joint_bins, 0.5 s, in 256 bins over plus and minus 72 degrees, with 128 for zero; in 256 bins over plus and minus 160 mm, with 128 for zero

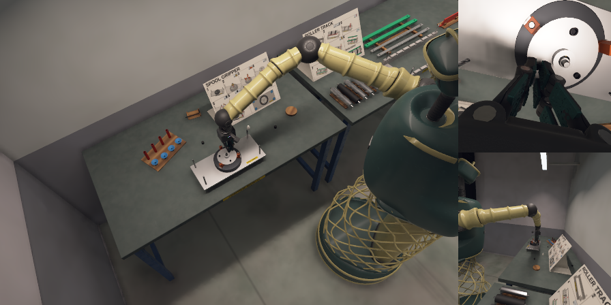R joints 106 1 56 71 -62 -65 -87, 830 171 961, 1 0 -100, 55 84 0, 8. Torso joints 707. Base. Camera 266 916 2289, 34 -44 -83, -88 -47 -11

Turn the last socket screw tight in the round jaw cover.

137 124 115 133 142 137 224 0 128 128 128 128
